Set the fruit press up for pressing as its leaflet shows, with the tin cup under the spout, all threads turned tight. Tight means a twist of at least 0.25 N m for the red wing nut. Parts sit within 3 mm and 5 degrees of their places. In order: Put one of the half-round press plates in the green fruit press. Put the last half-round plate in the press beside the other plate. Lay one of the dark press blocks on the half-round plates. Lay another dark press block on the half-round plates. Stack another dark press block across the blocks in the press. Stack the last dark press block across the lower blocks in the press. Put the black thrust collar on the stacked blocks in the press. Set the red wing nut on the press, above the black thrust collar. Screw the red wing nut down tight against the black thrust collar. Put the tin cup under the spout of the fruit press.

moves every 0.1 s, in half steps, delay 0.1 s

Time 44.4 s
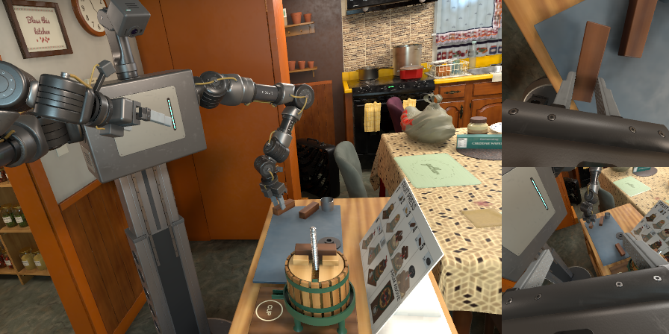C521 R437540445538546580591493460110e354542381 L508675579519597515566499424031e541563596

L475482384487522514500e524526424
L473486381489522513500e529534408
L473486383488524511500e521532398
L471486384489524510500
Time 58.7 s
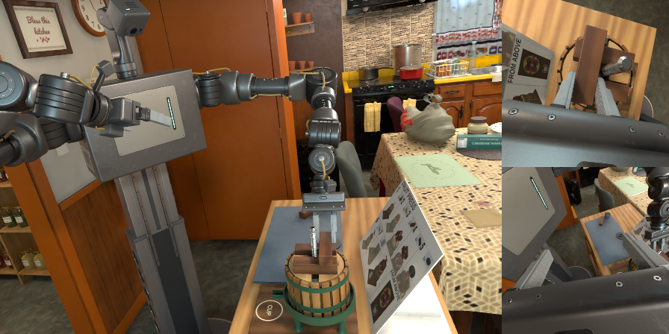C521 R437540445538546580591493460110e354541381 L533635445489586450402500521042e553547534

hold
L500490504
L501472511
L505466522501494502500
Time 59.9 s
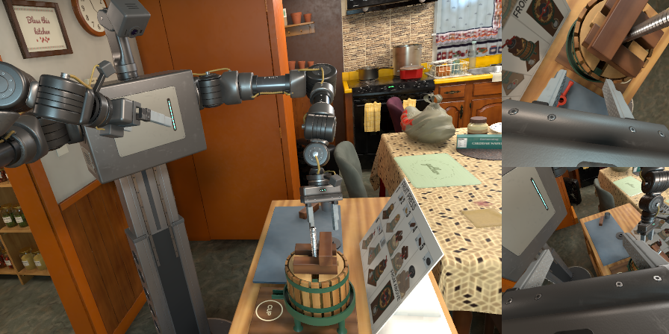C521 R437540445538546580591493460110e354542381 L535639466497593464403489480058e554545544

L505538556516464505500
L504538559514464504500
L504538559514464504500
L503536562514464501500
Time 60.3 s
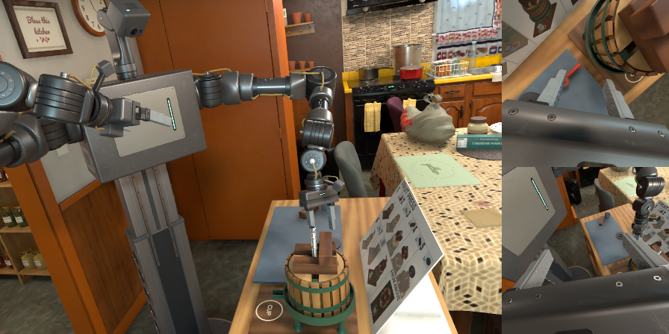C521 R437540445538546580591493460110e354542381 L536646477501596472410489458058e554548546

L503534562514464501500
L501534563512464501500
L501534563512464501500
L502530564512464498500
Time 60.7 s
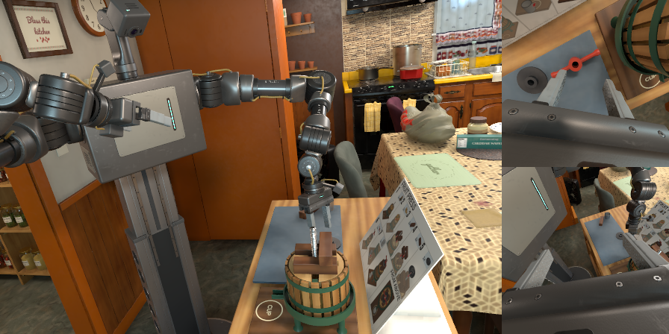C521 R437540445538546580591493460110e354542381 L537653490506598482424493435058e554551549

L502528564512464498500
L500528565510464497500
L500526565510464497500e498510513
L500524568511462494500e498510510
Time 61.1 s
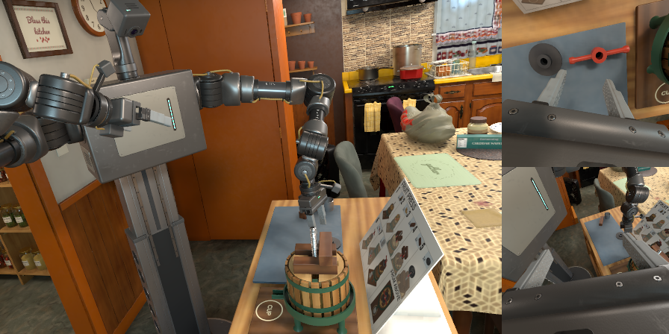C521 R437540445538546580591493460110e354542381 L537659503511599492443500418058e554554552

L500524568511462494500e498510510
L500522568510462493500
L499520566508464494500
L498518569508464494500
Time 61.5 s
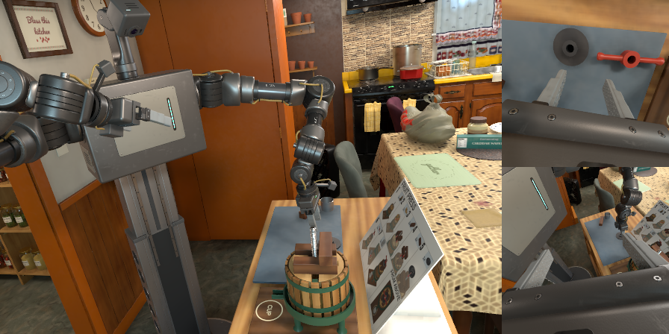C521 R437540445538546580591493460110e354542381 L537665519516599504471508405058e553557556

L498516569507464492500
L498514569508462489500
L498512569507462487500
L496510570507464487500
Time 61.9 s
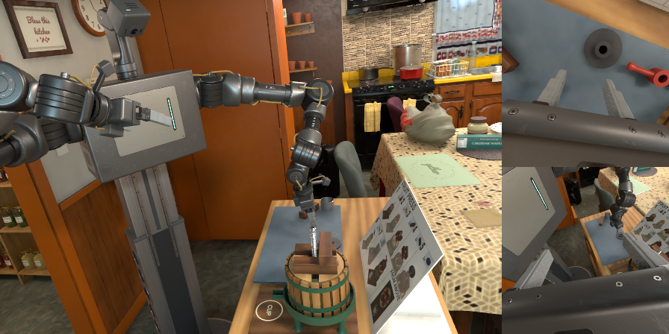C521 R437540445538546580591493460110e354542381 L537667531520597512494514401058e553559559

L496510570504464486500
L496508570504464486500
L495506568504464486500e498508513
L495504568503466485500e497508511
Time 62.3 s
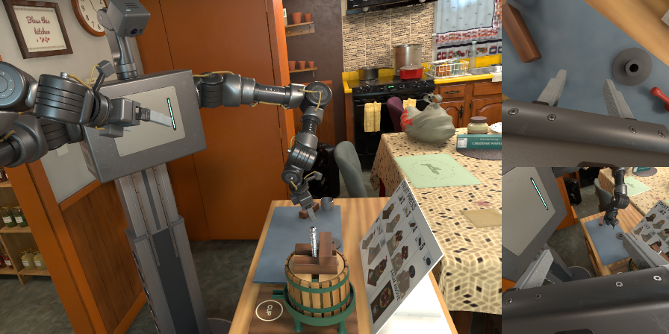C521 R437540445538546580591493460110e354542381 L536669545525595521521516404058e552562563

L494502566502466483500e496510514
L493502569502466483500e494512519
L493502569500466482500e494510519
L493500569500466482500
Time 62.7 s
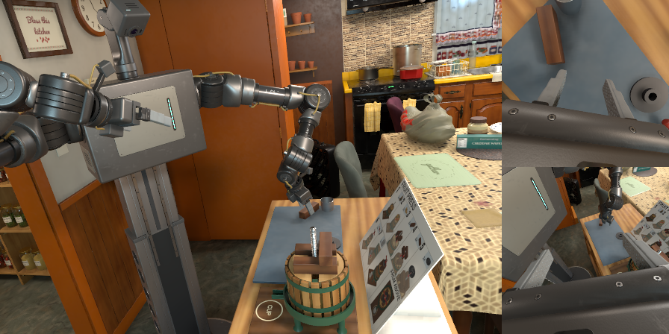C521 R437540445538546580591493460110e354542381 L535670561530591530549512413058e551564567

L493498569499466480500
L493500565500468482500
L495506559498472483500e490514532
L499514546498480488500e486516534
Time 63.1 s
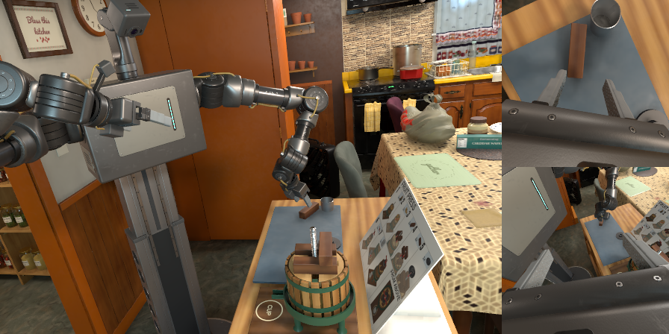C521 R437540445538546580591493460110e354542381 L533670574534587536568504427058e549566572

L502522533498488492500
L503520519500494496500
L502510508
L500502500
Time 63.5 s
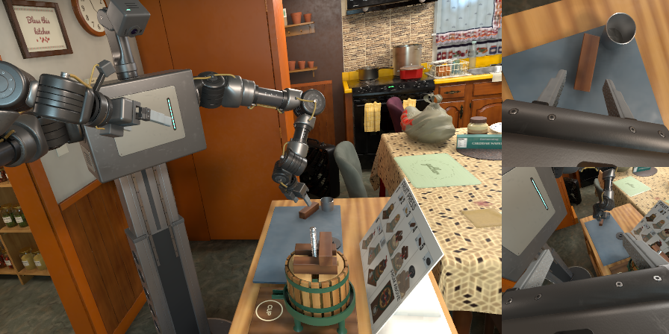C521 R437540445538546580591493460110e354542381 L534674579535586538572500431058e547569576

hold
hold
L504518503500498500500
L509536504497498499500
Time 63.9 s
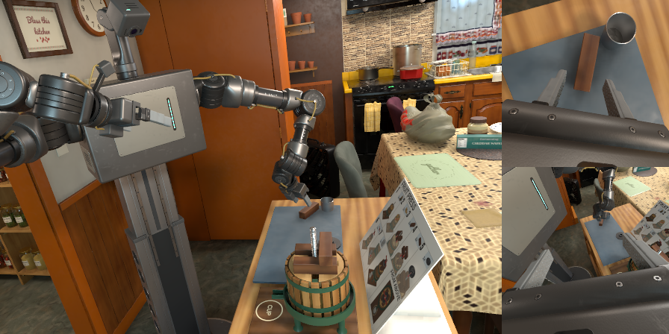C521 R437540445538546580591493460110e354542381 L534674579535586538572501431058e547569576

L513548507
L512548510500500500486e489522513
L509540509500500500500
L504528507
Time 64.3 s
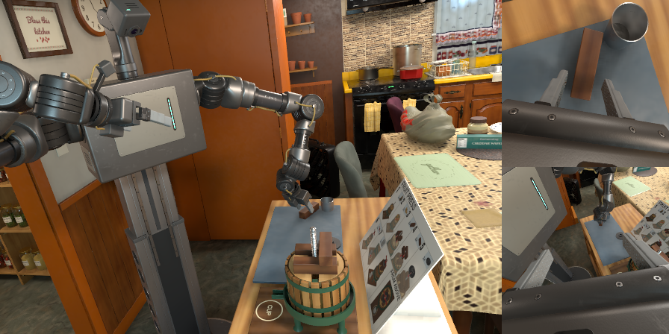C521 R437540445538546580591493460110e354542381 L537685581535586538573500432044e545573577

L501514502
L500504500
L500500500
L500500500500500500460
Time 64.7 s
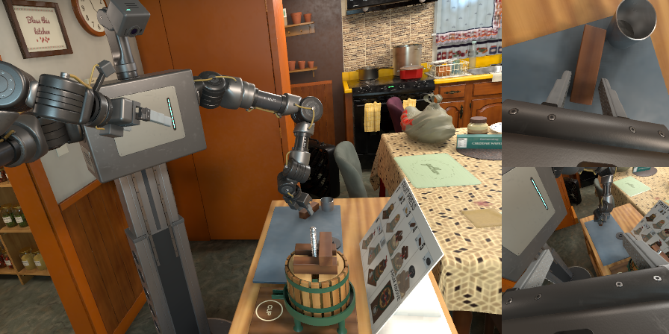C521 R437540445538546580591493460110e354542381 L537687581535586537573500432044e545574577

L500500500500500500460
L500500500500500500460
L500498500500500500468
hold
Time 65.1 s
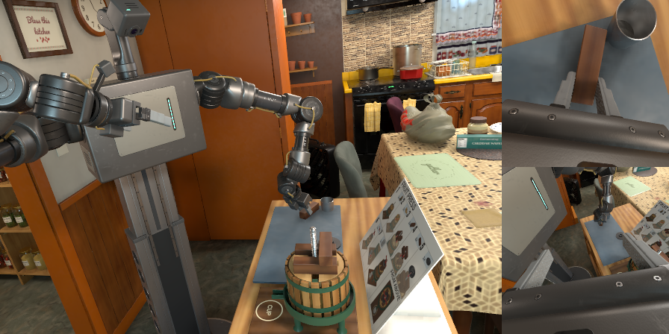C521 R437540445538546580591493460110e354542381 L537686581535586537573500432031e545574577

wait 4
L497480499
L496460493500502500500
L500440475500508500500
L505430454500516500500
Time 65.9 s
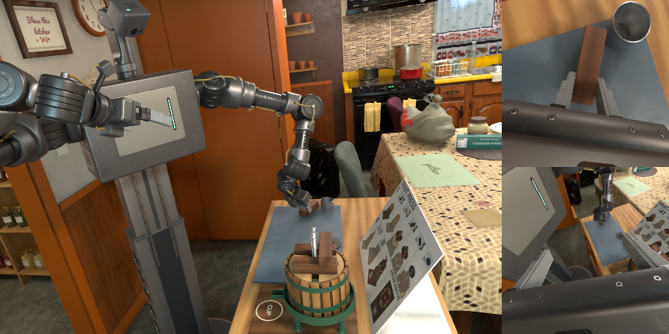C521 R437540445538546580591493460110e354542381 L536681580536586537572500431031e546570579

L513432430500526500500
L516438415502534499500
L518444409501538497500e519492429
L515450413501540497500e522482414
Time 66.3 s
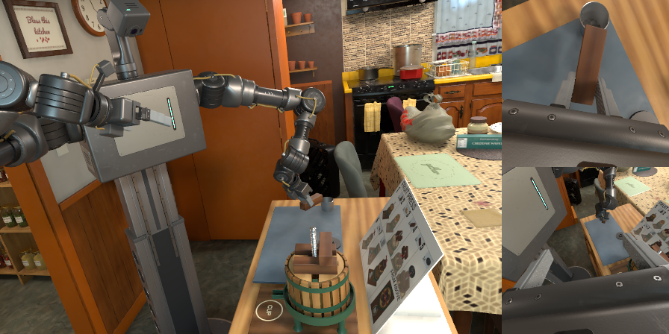C521 R437540445538546580591493460110e354542381 L539667565542586529557500418031e549567571

L514454418502540499500e521470412
L512456424502540499500e517466416
L507458428500540500500e511460422
L506460429500538500500e508464437
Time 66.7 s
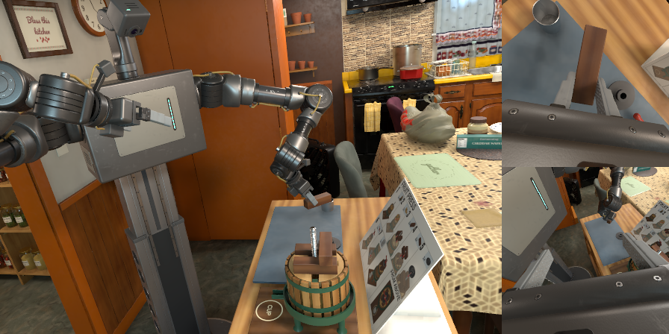C521 R437540445538546580591493460110e354542381 L541658549549586516532500405031e553560554

L504462430500538500500e503466451
L501464434500538500500e503464458
L500462435499540498500e505464466
L499462437499540498500e505468488
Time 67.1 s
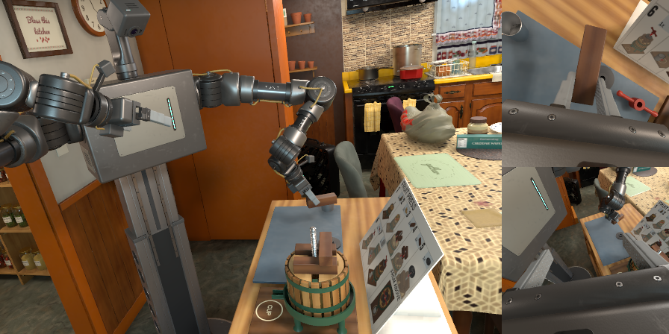C521 R437540445538546580591493460110e354542381 L542650535551586502505500400031e554553545

L497464438500540500500
L497466438500540500500
L495464439500540500500
L492464438498540501500
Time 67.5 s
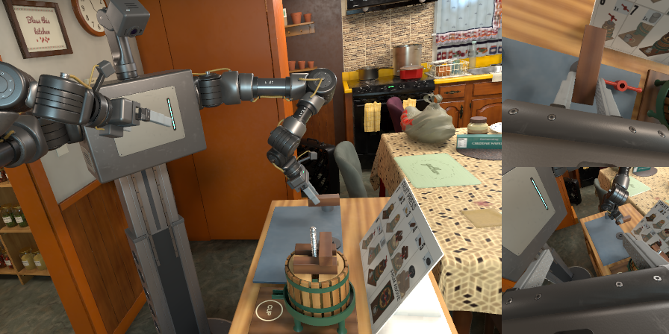C521 R437540445538546580591493460110e354542381 L541644524550586490479500402031e554548548

L489464440498540501500
L489464440499540498500
L486464439499540498500
L486464439500540500500
